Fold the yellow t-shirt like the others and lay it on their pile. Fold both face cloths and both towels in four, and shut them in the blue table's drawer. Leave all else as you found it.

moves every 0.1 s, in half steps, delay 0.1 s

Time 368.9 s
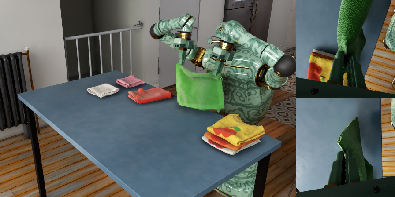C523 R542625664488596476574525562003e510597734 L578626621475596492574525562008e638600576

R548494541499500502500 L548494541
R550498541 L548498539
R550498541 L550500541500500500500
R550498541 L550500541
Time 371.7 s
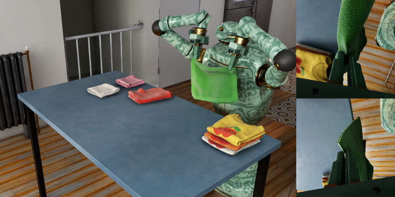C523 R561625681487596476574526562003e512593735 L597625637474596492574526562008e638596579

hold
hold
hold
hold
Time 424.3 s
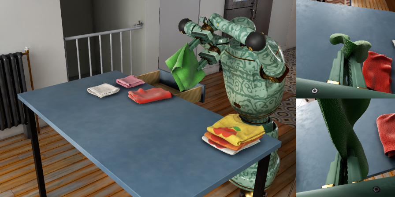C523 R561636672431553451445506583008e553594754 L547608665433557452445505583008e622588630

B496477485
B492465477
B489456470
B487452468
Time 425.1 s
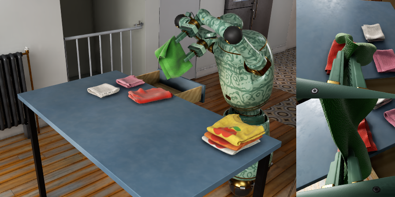C523 R547636716425553460456506590008e550594798 L533608711428558462457506590008e602588667

B499491494
B502494496
B506488493
B511479488
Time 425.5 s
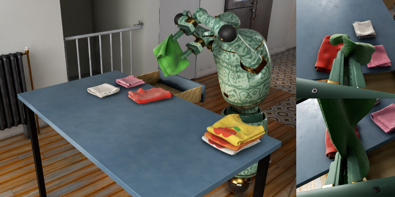C523 R545636726424553463459505591008e549594809 L530608720427558464460505591008e596588676

B514471484
B516466482
B517463481
B518462479
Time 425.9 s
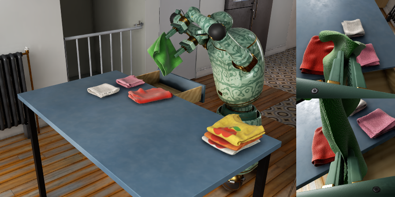C523 R532636743422553467464505593008e541594827 L517608738425558468464506593008e581588692

B518462479
B517465481
B515470484
B512476487
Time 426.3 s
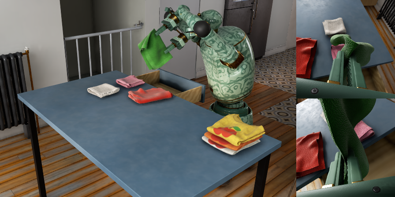C523 R519637764421553471469506595008e533594846 L503608760423558472470506595008e565588709

B508484491
B504492495
hold
hold
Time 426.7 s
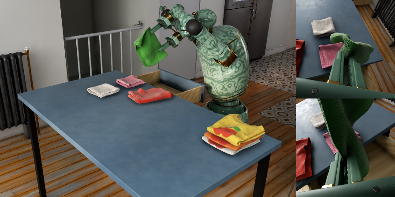C523 R514636772420553473472506596008e530594852 L499608769423558474472506596008e560588715

hold
hold
hold
hold
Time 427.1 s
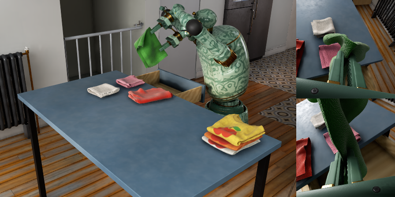C523 R514636772420553473472505596008e530594852 L499608769423558474472506596008e560588714

R502498501500500500500
hold
hold
hold
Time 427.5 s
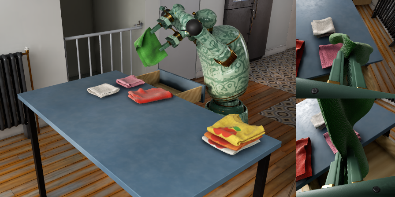C523 R514636772420553473471505596008e530594852 L499608769423558474472506596008e560588714

hold
hold
hold
hold
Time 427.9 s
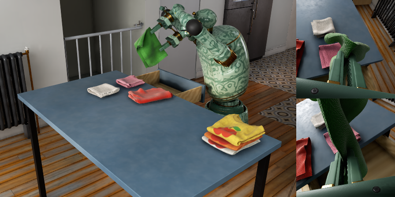C523 R514636772420553473471505596008e530594852 L499608769423558474472506596008e560588714

hold
hold
hold
hold
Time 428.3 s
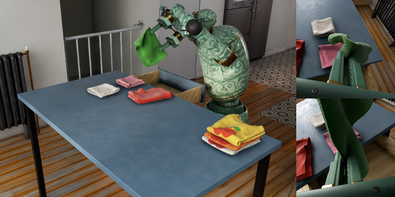C523 R514636772420553473471505596008e530594852 L499608769423558474472506596008e560588714

hold
hold
hold
hold
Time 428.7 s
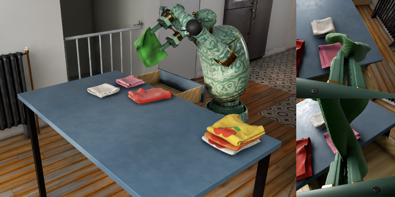C523 R514636772420553473471505596008e530594852 L499608769423558474472506596008e560588714

hold
hold
hold
hold
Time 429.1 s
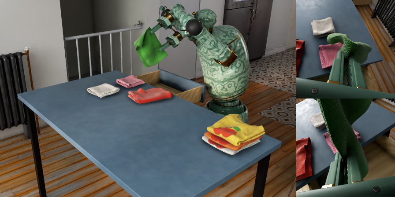C523 R514636772420553473471505596008e530594852 L499608769423558474472506596008e560588714

hold
hold
hold
hold
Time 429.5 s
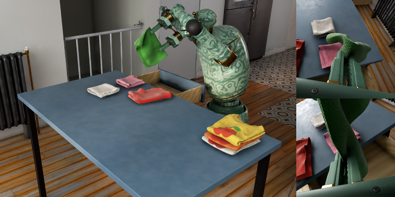C523 R514636772420553473471505596008e530594852 L499608769423558474472506596008e560588714

hold
hold
R511506497503498497500 L508508494503498497500
R523514495505496491500 L514518488506496489500
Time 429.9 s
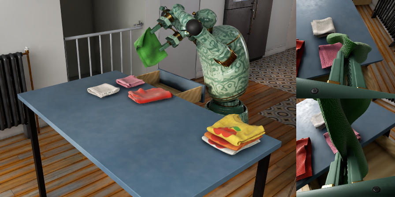C523 R514636772420553473471505596008e530594852 L499608769423558474472506596008e560588714

R536520493509494484500 L522530478509494484500
R545524491513492479500 L528540473511490480500
R549528491514490477500 L530544472513488479500
R547528490514490477500 L532544472514490477500
